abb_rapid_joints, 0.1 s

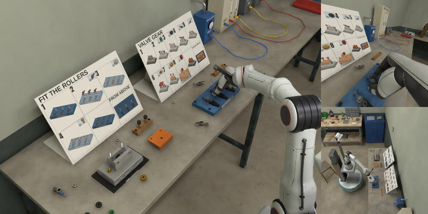R joints 36 15 102 -10 19 39, 655 -385 46, 42 13 -90, 39 -92 5, 10, tips 22 43 176, 23 86 178, 9 63 90, -15 60 80, -31 59 72. Torso joints 346. Base. Camera -51 740 1099, 51 -54 -67, -72 -69 0
MoveAbsJ [36.1,15.4,101.6,-10.1,19.2,39.2], vmax, fine, tool0;
g_MoveTo 10.4;
Set_thumb [21.6,42.9,176.3];
Set_index [22.5,86.2,178.2];
Set_middle [9.5,63.0,89.8];
Set_ring [-14.6,60.4,80.0];
Set_little [-31.1,58.6,72.4];
Set_torso [345.6];
Set_base [0.0,0.0,0.0];

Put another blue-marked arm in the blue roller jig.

MoveAbsJ [36.0,14.7,100.7,-10.3,21.0,38.4], vmax, fine, tool0;
g_MoveTo 16.6;
Set_thumb [21.6,38.9,176.3];
Set_index [21.5,92.0,177.5];
Set_middle [9.5,59.0,97.8];
Set_ring [-13.6,56.4,87.0];
Set_little [-30.1,55.6,80.4];
Set_base [0.0,-0.1,0.0];
